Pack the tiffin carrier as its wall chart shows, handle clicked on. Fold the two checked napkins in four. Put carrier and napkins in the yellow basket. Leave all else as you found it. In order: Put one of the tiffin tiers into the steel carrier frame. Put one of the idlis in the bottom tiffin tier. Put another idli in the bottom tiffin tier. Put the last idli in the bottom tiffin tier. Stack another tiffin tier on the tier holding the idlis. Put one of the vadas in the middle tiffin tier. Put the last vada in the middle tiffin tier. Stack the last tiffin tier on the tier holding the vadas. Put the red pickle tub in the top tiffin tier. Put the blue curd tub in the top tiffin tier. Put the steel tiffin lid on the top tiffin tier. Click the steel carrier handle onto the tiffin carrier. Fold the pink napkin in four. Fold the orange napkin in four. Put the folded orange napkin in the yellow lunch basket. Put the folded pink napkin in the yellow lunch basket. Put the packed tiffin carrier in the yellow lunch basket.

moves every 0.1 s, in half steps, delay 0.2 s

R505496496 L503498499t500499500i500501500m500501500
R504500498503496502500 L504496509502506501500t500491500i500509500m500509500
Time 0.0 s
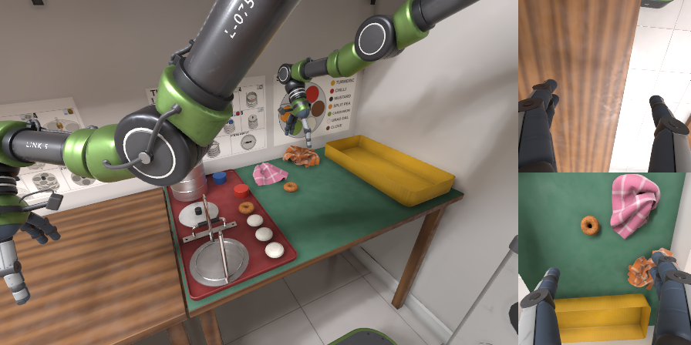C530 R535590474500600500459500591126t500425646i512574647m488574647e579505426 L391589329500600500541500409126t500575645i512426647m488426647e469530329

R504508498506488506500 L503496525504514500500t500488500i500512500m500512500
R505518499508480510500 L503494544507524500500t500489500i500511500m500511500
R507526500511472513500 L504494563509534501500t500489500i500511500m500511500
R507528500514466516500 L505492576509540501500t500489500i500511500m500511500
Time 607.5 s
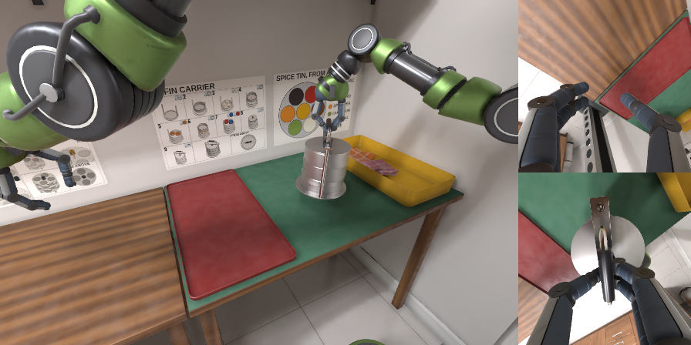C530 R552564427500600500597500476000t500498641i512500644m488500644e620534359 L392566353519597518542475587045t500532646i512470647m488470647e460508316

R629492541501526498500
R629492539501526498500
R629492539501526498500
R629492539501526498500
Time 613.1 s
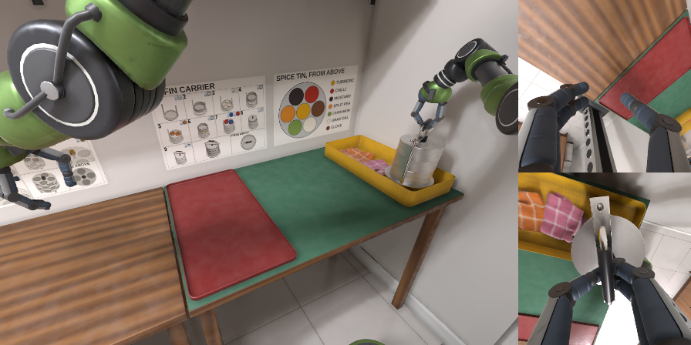C530 R642576455500600500570500428000t500498641i512500644m488500644e630534361 L393566353519597518542476587045t500532646i512470647m488470647e460508316

R501508498
R501506498
R501506498
R502508497
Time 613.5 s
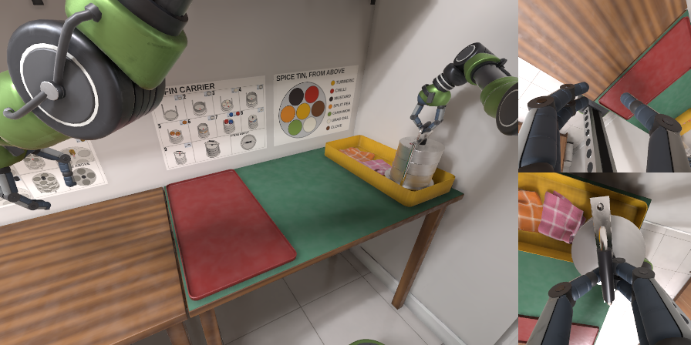C530 R642579455500600500569500428000t500498641i512500644m488500644e629534361 L393566353519597518542476587045t500532646i512470647m488470647e460508316

R502508497
R502508497
R501506498
R501506498
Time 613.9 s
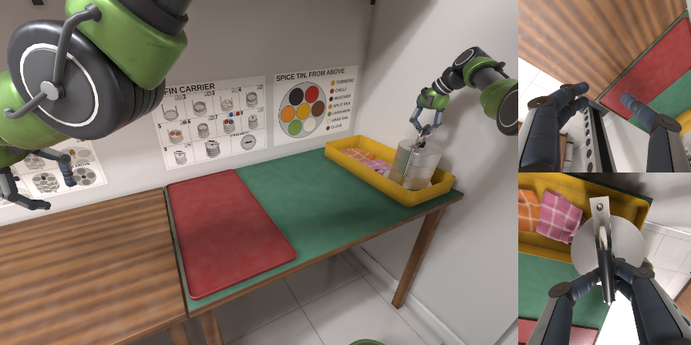C530 R642581455500600500570500428000t500498641i512500644m488500644e629534360 L393566353519597518542476587045t500532646i512470647m488470647e460508316

R501506498
R501506498
R501506498
R501502498
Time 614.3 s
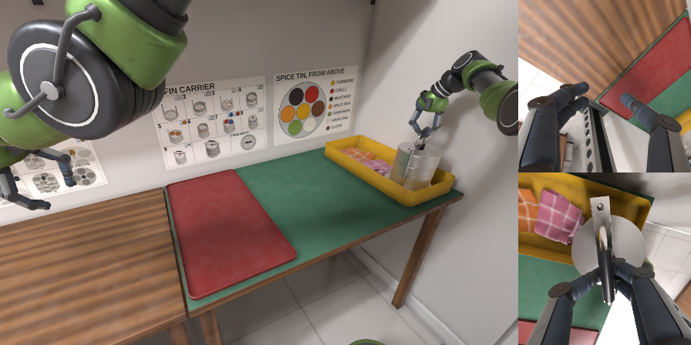C530 R642584455500600500569500428000t500498641i512500644m488500644e629534360 L393566353519597518542476587045t500532646i512470647m488470647e460508316

hold
hold
hold
hold
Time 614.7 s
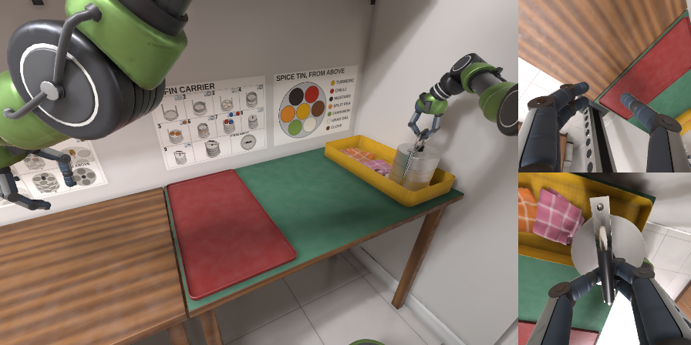C530 R642585455500600500570500428000t500498641i512500644m488500644e629534360 L393566353519597518542476587045t500532646i512470647m488470647e460508316

hold
R501494498
R501496498
R502498497
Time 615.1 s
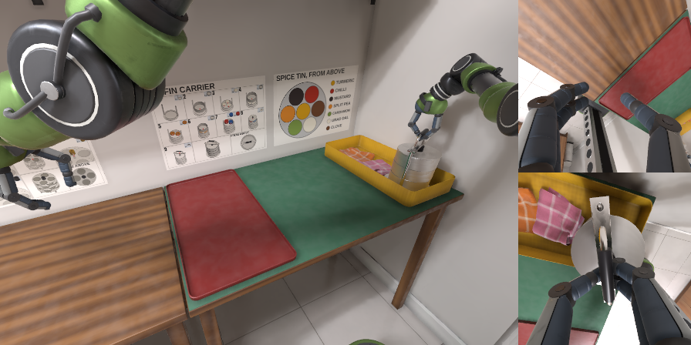C530 R642585455500600500570500428000t500498641i512500644m488500644e629534360 L393566353519597518542476587045t500532646i512470647m488470647e460508316

R502498497
R502498497
R503498499
R503500499
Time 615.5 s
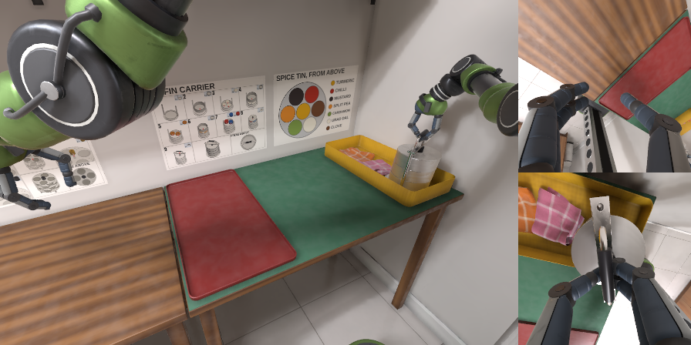C530 R642586455500600500570500428000t500498641i512500644m488500644e629534360 L393566353519597518542476587045t500532646i512470647m488470647e460508316

hold
R501500498
hold
R501500498
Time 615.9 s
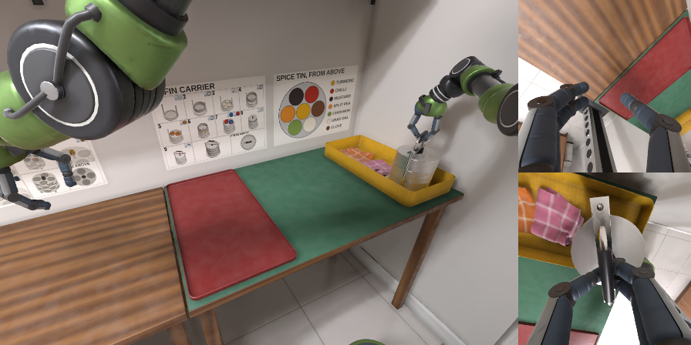C530 R642587455500600500569500428000t500498641i512500644m488500644e629534360 L393566353519597518542476587045t500532646i512470647m488470647e460508316

R502500497
R502500497
R501500498
R501500498
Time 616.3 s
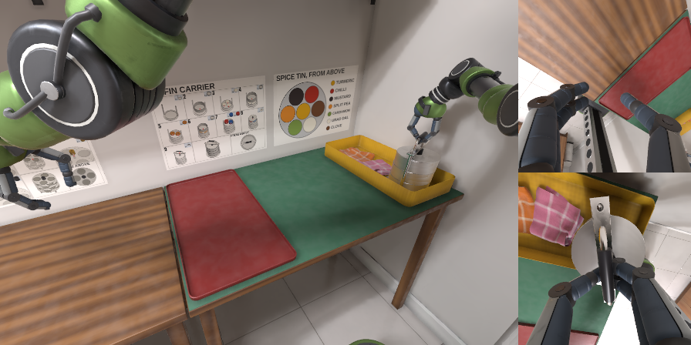C530 R642588455500600500570500428000t500498641i512500644m488500644e629534360 L393566353519597518542476587045t500532646i512470647m488470647e460508316

R501498498
R501498498
hold
hold
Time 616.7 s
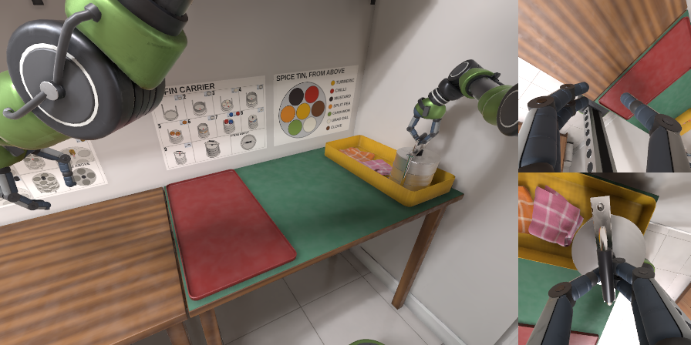C530 R642590455500600500570500428000t500498641i512500643m488500644e629534360 L393566353519597518542476587045t500532646i512470647m488470647e460508316

R502498497t500524483
R502500497
hold
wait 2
R501492498
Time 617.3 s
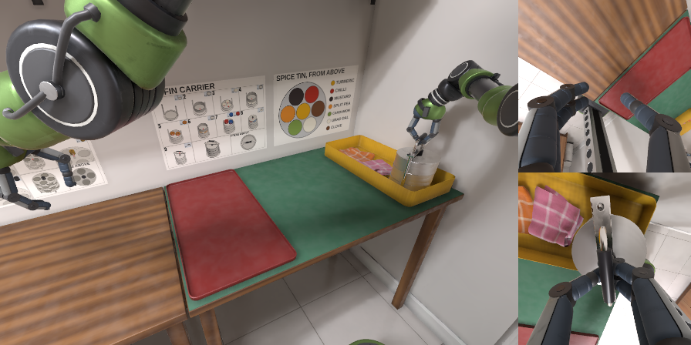C530 R642590455500600500570500428000t500499640i512499643m488499643e629534360 L393566353519597518542476587045t500532646i512470647m488470647e460507316

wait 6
Rt500522483i500480487m500480487
R502498497t500516489i500486492m500486492
Rt500504497i500497498m500497498
R502498497t500497500i500503501m500503501
Rt500490502i500512502m500512502
Rt500479503i500521503m500521503
Rt500470504i500529503m500529503
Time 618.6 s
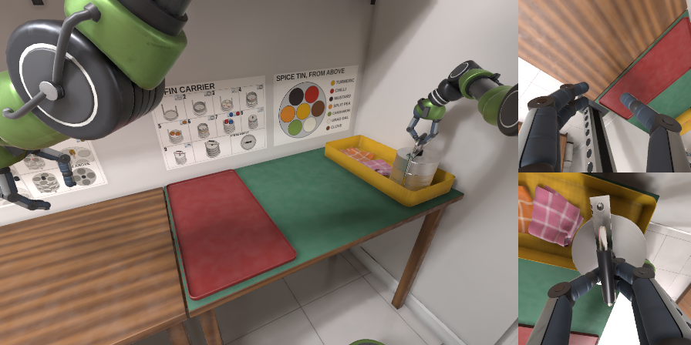C530 R642590455500600500569500428000t500497641i512501644m488501644e629534360 L393566353519597518542476587045t500532646i512470647m488470647e460507316

Rt500469503i500530502m500530502
Rt500481501m500521500
hold
Rt500498500
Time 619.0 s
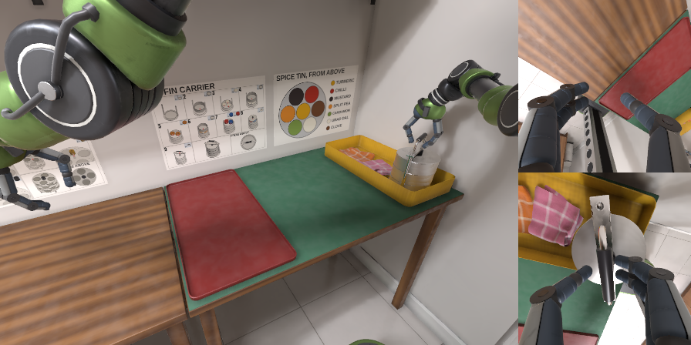C530 R642590455500600500569500428041t500469645i512527647m488527647e629534360 L392566353519597518542475587045t500532646i512470647m488470647e460507316

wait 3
Ri500500499m500499500
hold
hold
R503500499
hold
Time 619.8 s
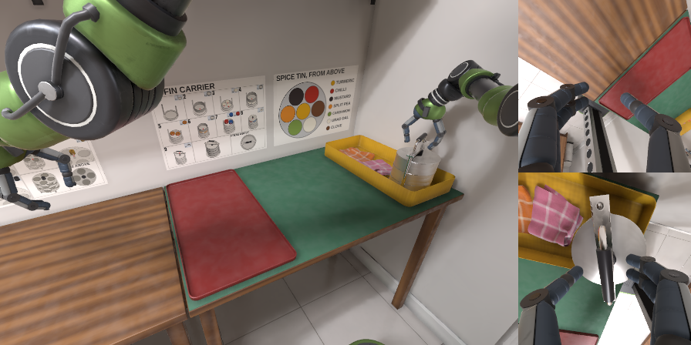C530 R642590455500600500570500428061t500460645i512538646m488538647e629534360 L393566353519597518542475587045t500532646i512470647m488470647e460507316

hold
R504502500
hold
hold
R503500499
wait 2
R503482499t500495501i500505501m500505500
R503464499t500487501i500514501m500514500
R503438499t500479500i500521500m500522500
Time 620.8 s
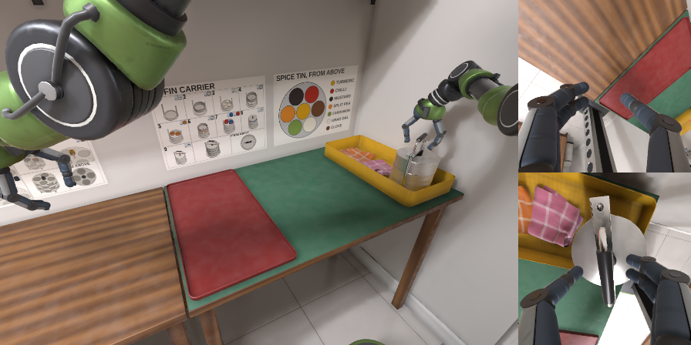C530 R642590455500600500569500428061t500460645i512538646m488538647e629534360 L393566353519597518542475587045t500532646i512470647m488470647e460507316

R503420499t500475500i500525500m500526500
R495410497t500477499i500523499m500523499
R481412493499498502500t500485500i500516499m500515499
R456430487499494502500
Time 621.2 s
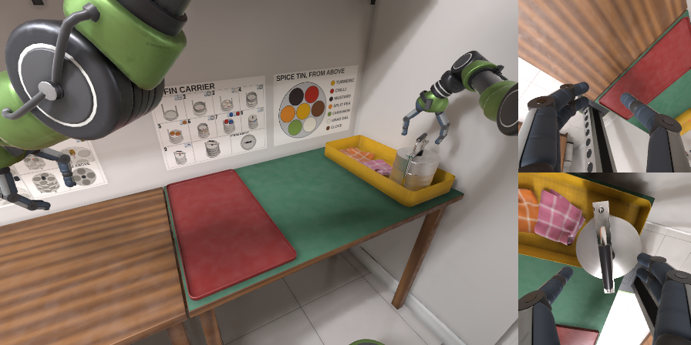C530 R642582455500600500569500428101t500441646i512558648m488559648e629534360 L393566353519597518542476587045t500532646i512470647m488470647e460507316

R435452484499490502500t500497500m500503500
R418474481500486500500
R410486478500486500500
R408492479500484500500
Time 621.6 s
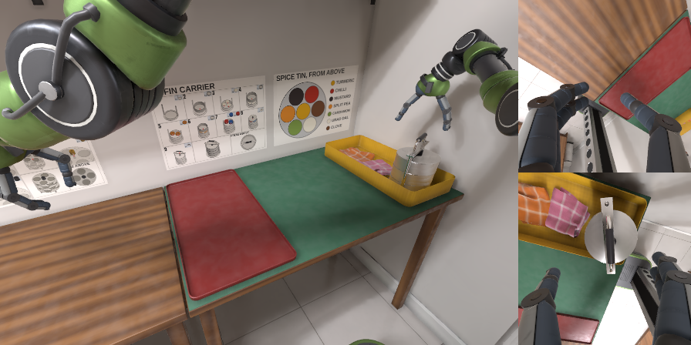C530 R636569454500600500571500430126t500425646i512574646m488574646e629534360 L393566353519597518542476587045t500532646i512470647m488470647e460507316

R407496476499486502500
R408496479501486503500
R408498479501486503500
R408498479501486503500
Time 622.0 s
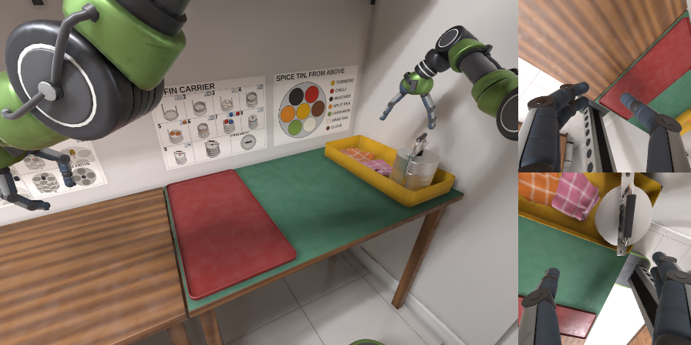C530 R621568451501600500577500436126t500425646i512574646m488574647e627534356 L392566353519597518542476587045t500532646i512470647m488470647e460507316

R409498477499486502500
R407496476500486500500
R409496477500486500500
R409496477500486500500
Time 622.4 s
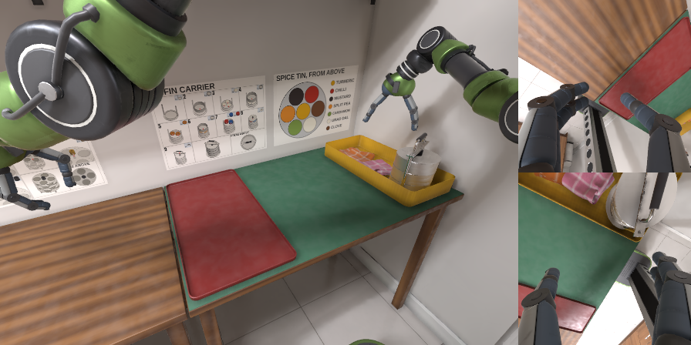C530 R605567447500600500582500443126t500425646i512574646m488574647e626535354 L393566353519597518542476587045t500532646i512470647m488470647e460508316

R408496479501486503500
R408496479501486503500
R406496478501484503500
R407496476499484502500
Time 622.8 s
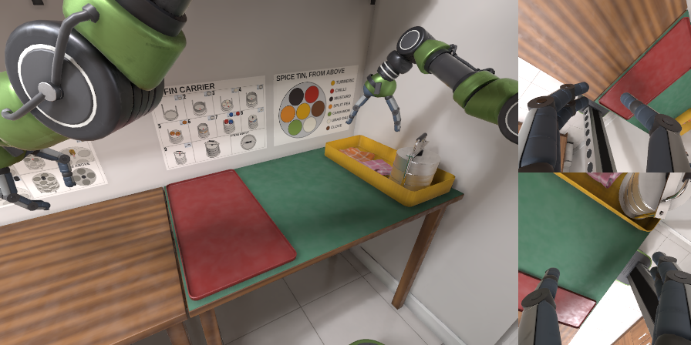C530 R589567444501600500586499449126t500425646i512574646m488574647e626535354 L392566353519597518542476587045t500532646i512470647m488470647e460508316

R409496477499486502500
R408496479499486502500
R410496478500486500500
R425496480500488500500
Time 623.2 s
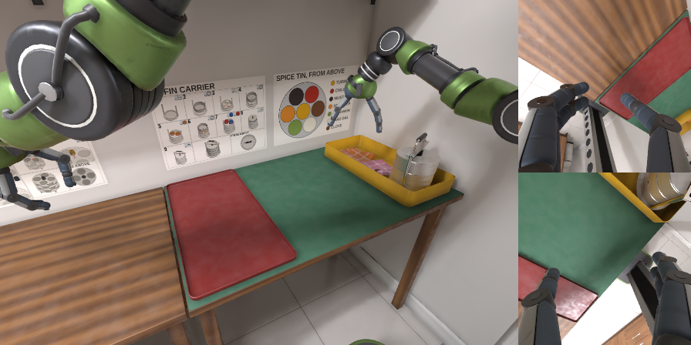C530 R573566440500600500590500457126t500425646i512574646m488574647e624534357 L392566353519597518542476587045t500532646i512470647m488470647e460508316

R446496486501492503500
R470498491
hold
hold
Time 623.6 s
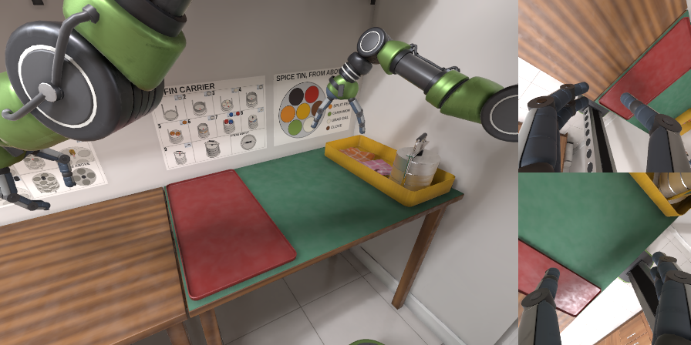C530 R560566437501600500593499463126t500425646i512574646m488574647e621534361 L392566353519597518542476587045t500532646i512470647m488470647e460508316

R503498499500500500500
hold
hold
Lt500508500i500492500m500492500
Lt500516500i500484500m500483500
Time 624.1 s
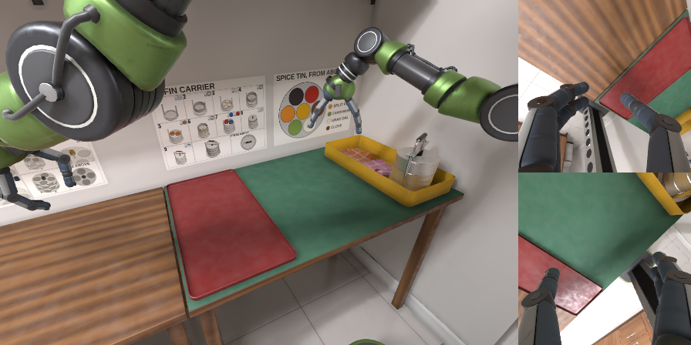C530 R558566437500600500593500464126t500425646i512574646m488574647e620534361 L393566353519597518542475587045t500532646i512470647m488470647e460508316

Lt500523500i500476500m500476500
Lt500526500i500473500m500473500
Lt500527499i500472499m500472499
Lt500521499i500479499m500479499
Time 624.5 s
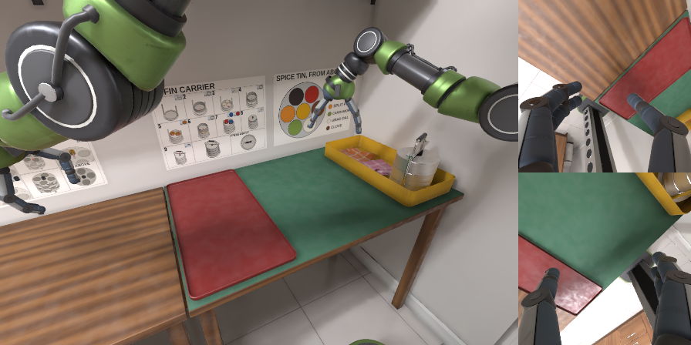C530 R558566437500600500593500464126t500425646i512574646m488574647e620534361 L392566353519597518542475587073t500546646i512456647m488456647e460508316

hold
hold
hold
hold
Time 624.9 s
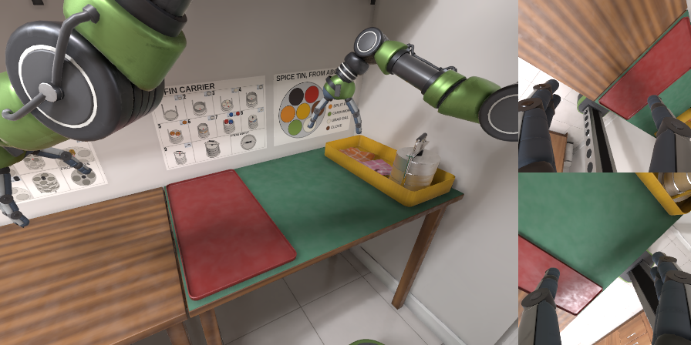C530 R558566437500600500593500464126t500425646i512574646m488574647e620534361 L392566353519597518542475587126t500574645i512427647m488427646e460508316

hold
hold
hold
hold
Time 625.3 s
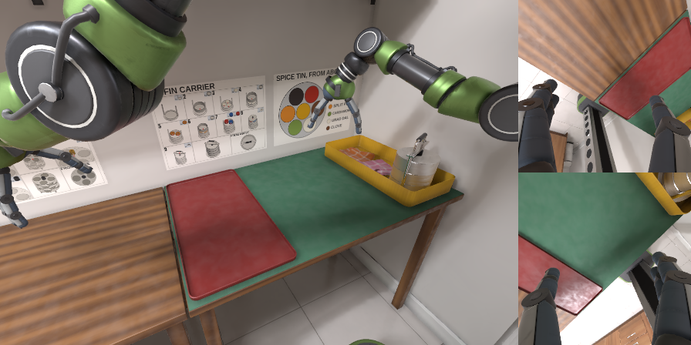C530 R558566437500600500593500464126t500425646i512574646m488574647e620534361 L392566353519597518542475587126t500575645i512426647m488426646e460508316

hold
hold
hold
hold
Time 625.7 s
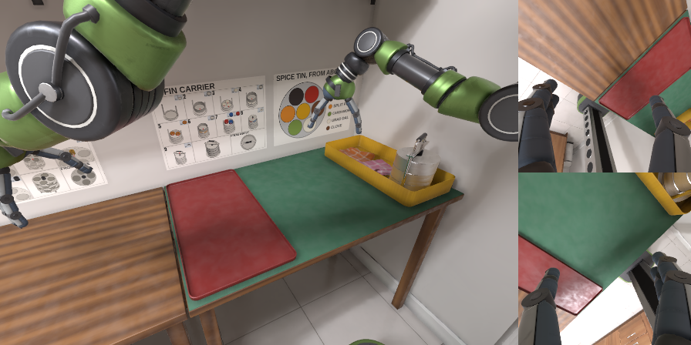C530 R558566437500600500593500464126t500425646i512574646m488574647e620534361 L392566353519597518542475587126t500575645i512426647m488426646e460508316

done
